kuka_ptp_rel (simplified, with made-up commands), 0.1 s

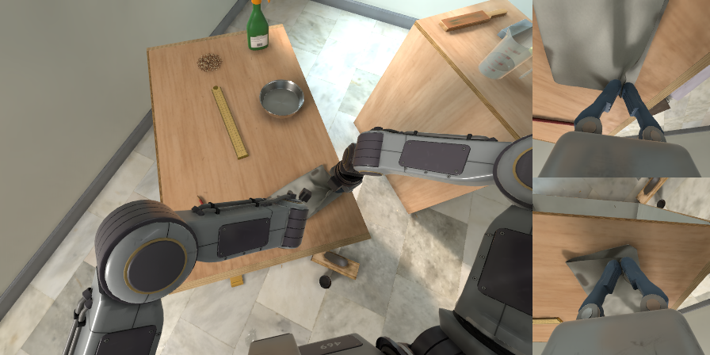R joints 124 30 29 106 43 -18 45, 383 -250 892, 0 0 -100, -92 -39 0, 2. L joints 118 -21 55 92 44 -24 -43, 299 -67 891, 0 0 -100, -92 -38 0, 1. Torso joints 488. Base. Camera 215 -11 1505, 36 -7 -93, -19 -98 0

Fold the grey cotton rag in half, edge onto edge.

R: PTP_REL {A1 -0.08, A2 0.09, A3 -0.13, A4 0.14, A5 -0.11, A6 0.22, A7 -0.03}
R: GRIP(0.2)
L: PTP_REL {A1 -0.63, A2 0.04, A3 0.44, A4 -0.17, A5 0.77, A6 0.43, A7 -0.26}
L: GRIP(0.2)
